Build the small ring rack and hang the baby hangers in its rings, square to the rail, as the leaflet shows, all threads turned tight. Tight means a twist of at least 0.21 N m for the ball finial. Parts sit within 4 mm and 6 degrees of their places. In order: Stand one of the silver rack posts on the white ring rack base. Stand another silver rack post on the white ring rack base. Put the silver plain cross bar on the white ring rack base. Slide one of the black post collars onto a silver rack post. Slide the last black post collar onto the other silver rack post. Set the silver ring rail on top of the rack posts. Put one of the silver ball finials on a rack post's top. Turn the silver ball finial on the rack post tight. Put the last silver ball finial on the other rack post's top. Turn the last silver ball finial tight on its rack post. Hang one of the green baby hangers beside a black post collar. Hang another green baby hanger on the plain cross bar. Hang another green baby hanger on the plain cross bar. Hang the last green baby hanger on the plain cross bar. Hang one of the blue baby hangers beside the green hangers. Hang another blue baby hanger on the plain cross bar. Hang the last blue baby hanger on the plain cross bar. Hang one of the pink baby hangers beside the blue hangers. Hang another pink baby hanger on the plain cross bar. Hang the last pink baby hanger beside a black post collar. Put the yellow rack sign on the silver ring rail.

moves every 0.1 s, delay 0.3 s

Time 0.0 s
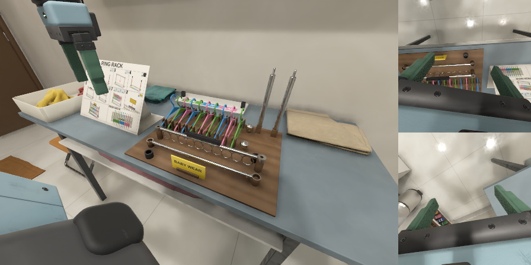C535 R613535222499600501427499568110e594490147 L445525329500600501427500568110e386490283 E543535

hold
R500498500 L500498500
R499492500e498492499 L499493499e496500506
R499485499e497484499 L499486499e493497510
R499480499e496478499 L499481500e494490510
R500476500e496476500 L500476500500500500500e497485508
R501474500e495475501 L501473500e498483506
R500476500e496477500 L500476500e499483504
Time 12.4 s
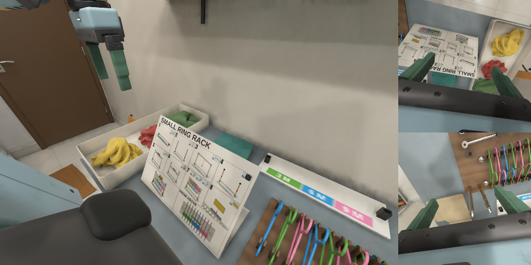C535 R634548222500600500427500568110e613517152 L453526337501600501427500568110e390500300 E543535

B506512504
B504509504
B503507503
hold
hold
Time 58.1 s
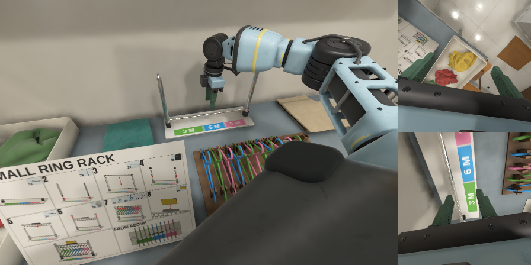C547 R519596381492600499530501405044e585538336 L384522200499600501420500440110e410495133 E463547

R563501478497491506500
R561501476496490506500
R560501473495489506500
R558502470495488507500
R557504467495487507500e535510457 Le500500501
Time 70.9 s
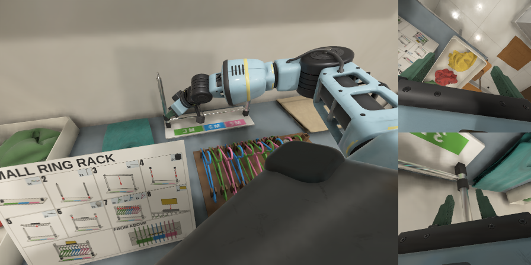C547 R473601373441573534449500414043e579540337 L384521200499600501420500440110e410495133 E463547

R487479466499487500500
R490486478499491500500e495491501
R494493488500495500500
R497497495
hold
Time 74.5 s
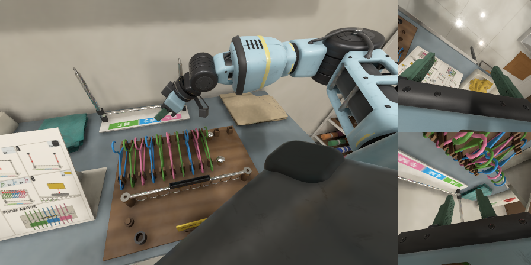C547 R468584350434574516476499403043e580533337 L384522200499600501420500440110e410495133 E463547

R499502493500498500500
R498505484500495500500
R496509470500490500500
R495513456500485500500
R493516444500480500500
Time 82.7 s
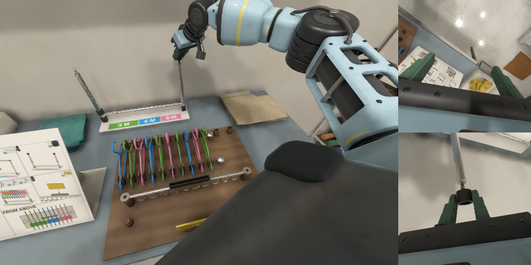C547 R479563415453574549427498432029e563526338 L384522200499600501420500440110e410495133 E463547

R500506500
R500505500
R500505500
R500505500
R500505500
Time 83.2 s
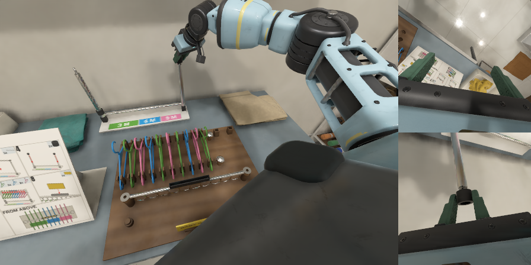C547 R479565415453574549427498432029e563527338 L384522200499600501420500440110e410495133 E463547

R500505500
R500506500
R500504500
hold
hold
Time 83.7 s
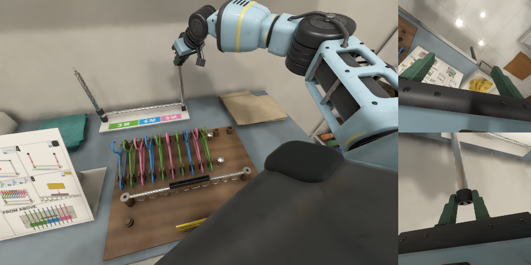C547 R479568415453574549427498432029e564528338 L384522200499600501420500440110e410495133 E463547

R500507500
R500516500
R500529500
R501539500e500512502
R501546500
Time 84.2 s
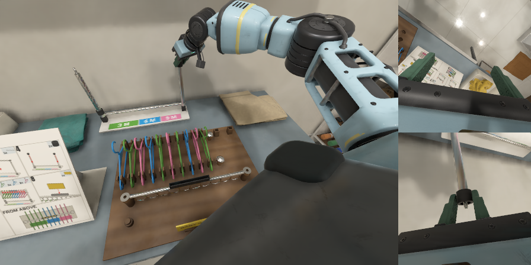C547 R479571415453574549427498432029e564530339 L384522200499600501420500440110e410495133 E463547

R500546500500499500500
R500547500
R500545500
R500544499e492518501
R500540499
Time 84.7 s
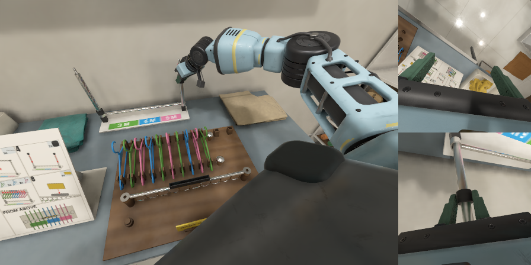C547 R480593415453574548427499432029e562540340 L384522200499600501420500440110e410495133 E463547

R500532500
R500523500
R500515500
R500509500
R500504500
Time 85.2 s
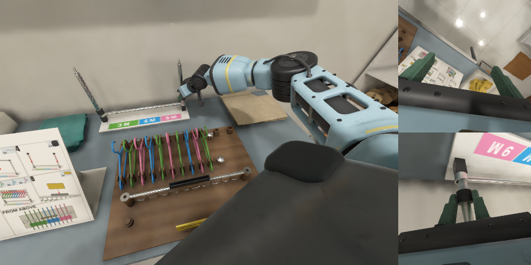C547 R480614415454574548427499432029e559548339 L384522200499600501420500440110e410495133 E463547

hold
hold
R500501500500500500518
hold
hold
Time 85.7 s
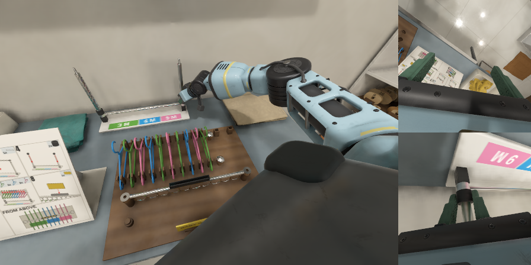C547 R480617415453574549427499432029e558550339 L384522200499600501420500440110e410495133 E463547

hold
R502497498
R505492495
R510483490
R516474484e529479500
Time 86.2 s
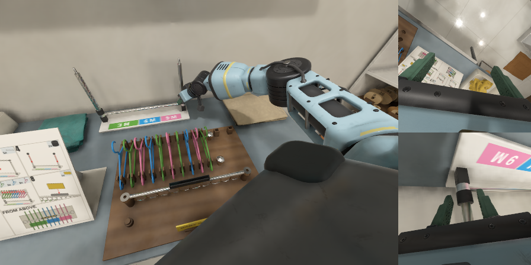C547 R480617415453574549427499432047e559549339 L384522200499600501420500440110e410495133 E463547

R518472477499499499484e534476497
R515474470498496498500e534481495
R511478459496492496500e531483494
R509480448494488494500e529483493
R508481440493485491500
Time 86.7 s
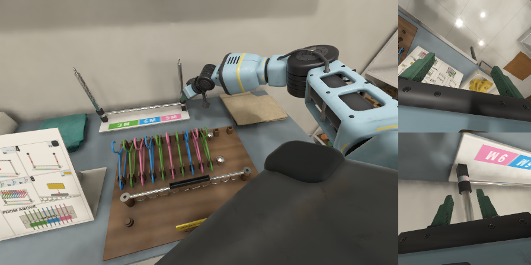C547 R486606407453574548428499431032e574540338 L384522200499600501420500440110e410495133 E463547

R508484436492483490500
R506485435492481489500
R506487434493481488500e510489495
R505488434494480487500e502486497
R505492433494480486500e497487499
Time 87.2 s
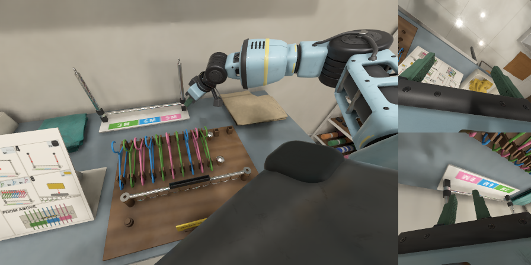C547 R491595377455585528447500415031e587533334 L384522200499600501420500440110e410495133 E463547

R505497433495479485500e491488501
R504502434496479485500e484487503
R504507435497480485500
R504511435498480485500
R504516438499481486500
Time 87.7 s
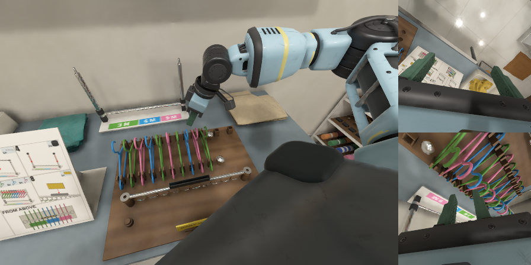C547 R494591342471596506481501402031e585526334 L384521200499600501420500440110e410495133 E463547

R503521444500483487500e457493506
R502525456500486490500
R501528471500491494500
R501531485500495497500
R501533494
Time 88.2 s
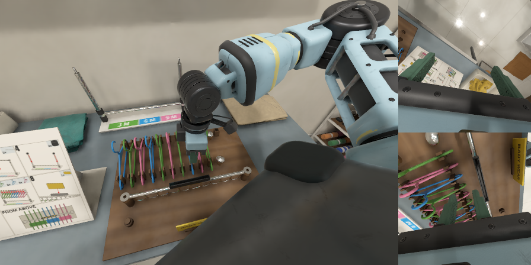C547 R496599309496600500515500401031e565523337 L384521200499600501420500440110e410495133 E463547

R500530499e489515502
R500524500
R500515500
hold
hold
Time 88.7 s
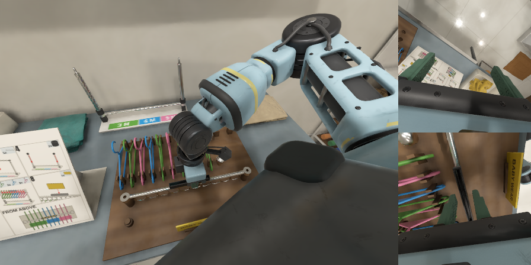C547 R496616304500600500522500402031e558530339 L384522200499600501420500440110e410495132 E463547

hold
hold
R500500500500500500469
hold
hold
R500500500
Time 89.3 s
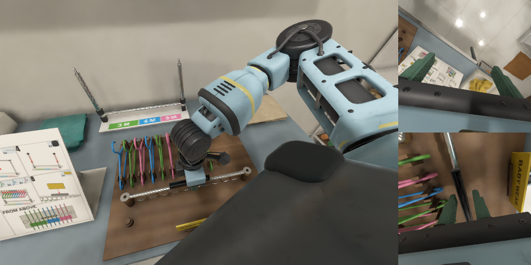C547 R496618304500600500522500402025e557532339 L384522200499600501420500440110e410495133 E463547

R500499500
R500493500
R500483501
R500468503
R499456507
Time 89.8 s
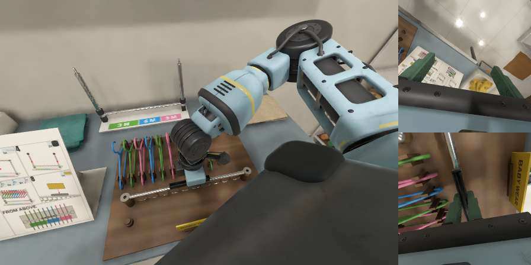C547 R496618304500600499522499402013e558531339 L384522200499600501420500440110e410495132 E463547

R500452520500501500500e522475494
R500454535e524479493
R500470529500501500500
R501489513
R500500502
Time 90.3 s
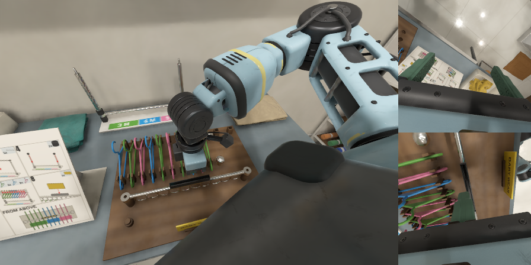C547 R496598310499600500521500402000e567520336 L384522200499600501420500440110e410495133 E463547

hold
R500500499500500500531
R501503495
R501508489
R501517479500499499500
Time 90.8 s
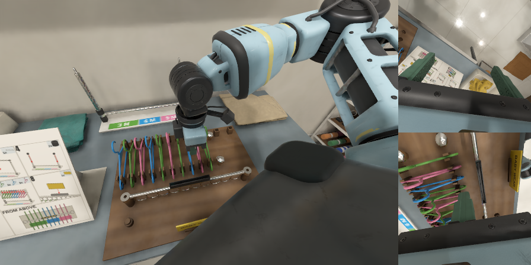C547 R496593315499600500520500402000e569520336 L384522200499600501420500440110e410495133 E463547

R500525474
R500530479
R500532488500499500500e484512503
R500533495
R500531499500500500500
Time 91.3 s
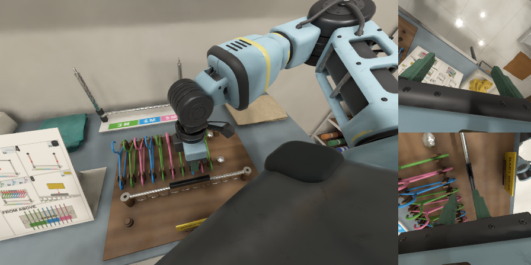C547 R497601306500600500521500402031e563524337 L384522200499600501420500440110e410495133 E463547

R500525500
R500517500
R500509499
R500503500
hold
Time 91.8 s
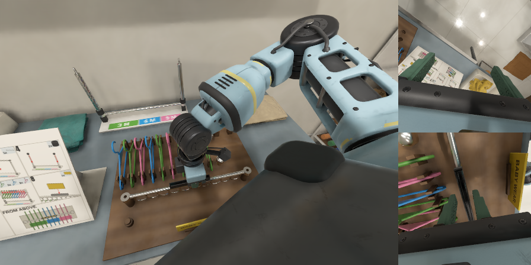C547 R497617304500600500521500402031e558531339 L384522200499600501420500440110e410495132 E463547

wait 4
R501499500
hold
hold
hold
R500500500500500500469
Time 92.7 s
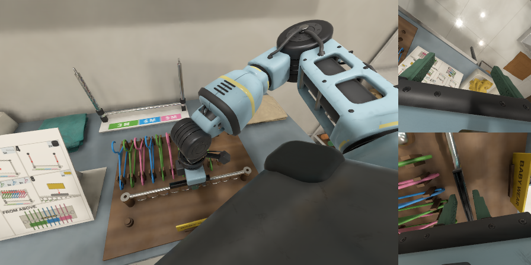C547 R497618304500600500521500402031e558531339 L384522200499600501420500440110e410495133 E463547

hold
hold
hold
hold
hold
hold
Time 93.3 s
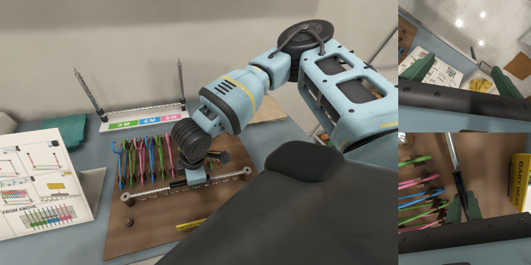C547 R497618304500600500522500402013e558532339 L384522200499600501420500440110e410495133 E463547

hold
R500496501
R500489501
R500476502
R500462505e510476495
R500452514
R499450528500501500500
R499454541500502500500
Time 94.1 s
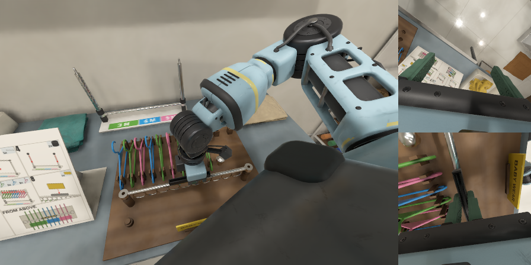C547 R497609305500600500522500402013e561526338 L384522200499600501420500440110e410495132 E463547

R500462550500502500500
R500467554500502500500e516493496
R500470556501502500500e509492496
R500472557501502500500
R500475558500503500500
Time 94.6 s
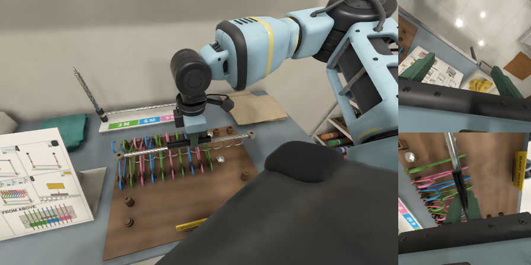C547 R497586327500600499519499402013e573519335 L384521200499600501420500440110e410495132 E463547

R499477557
R500482554501502500500
R499487544e488498501
R499492529501501500500e490497500
R499496516e494499500
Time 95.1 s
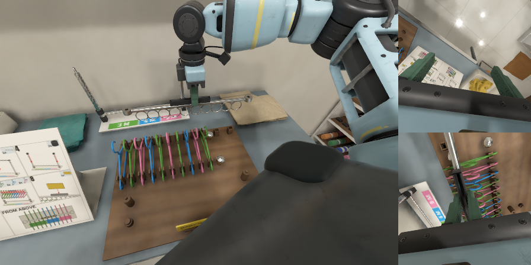C547 R497573358500600499516499401013e571518335 L384521200499600501420500440110e410495132 E463547

Re498500500
hold
hold
hold
R500499500
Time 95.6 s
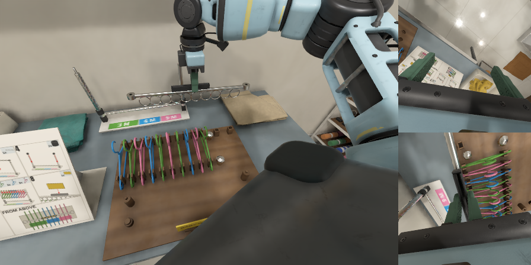C547 R497571366500600500515500401013e568517335 L384521200499600501420500440110e410495133 E463547

hold
B507503502
B519509506
B533516511
B543522515
B550525517
B553527518
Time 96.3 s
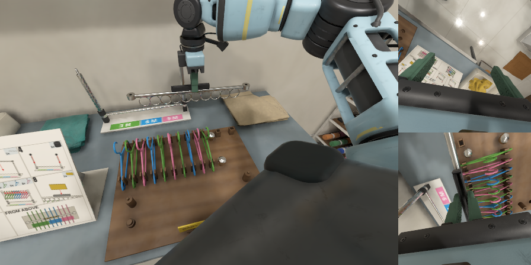C547 R496571366499600500515500401013e563517337 L384521200499600501420500440110e407495133 E463547

B552526517
B547523515
B539519513
B527514510
B513507505
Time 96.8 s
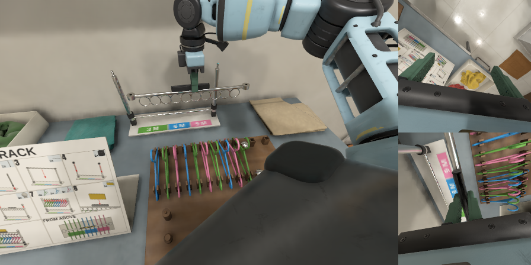C547 R497571366500600500515500401013e565517337 L384522200499600501420500440110e408495133 E463547

hold
hold
hold
hold
hold
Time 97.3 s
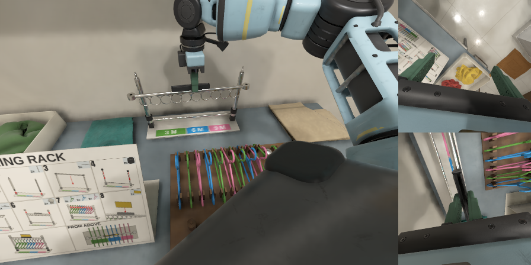C547 R497571366500600500515500401013e568517335 L384522200500600501420500440110e410495133 E463547

hold
hold
hold
hold
R500494504
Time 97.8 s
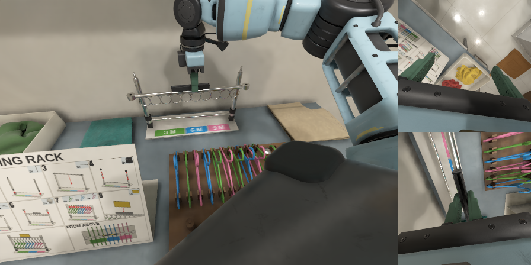C547 R497571366500600500515500401013e568517335 L384521200499600501420500440110e410495133 E463547

R500487509
R498477519
R497471529500501500500
R497473536
R496481539500501500500
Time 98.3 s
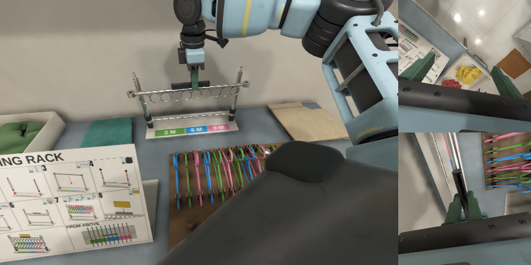C547 R497567369500600499515499401013e565516335 L384521200499600501420500440110e410495132 E463547

R497491531501501500500
R498498520501501500500
R499500510
hold
hold
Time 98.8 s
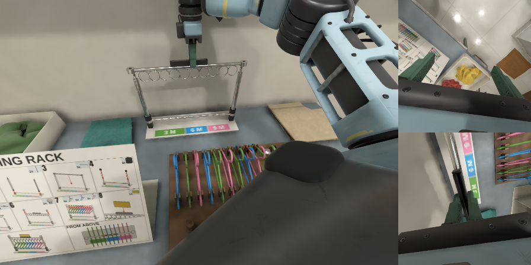C547 R495558386500600499514499401013e550516335 L384521200499600501420500440110e410495132 E463547

hold
hold
R501501500
R501503501500501500500
R501505501
R500505500
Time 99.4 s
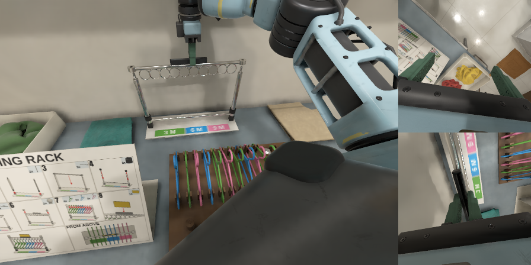C547 R495558388500600499513499401013e549516335 L384521200499600501420500440110e410495133 E463547

R500504500e501499500
R500504500e502498499
R500504499
R500505499
R500505500
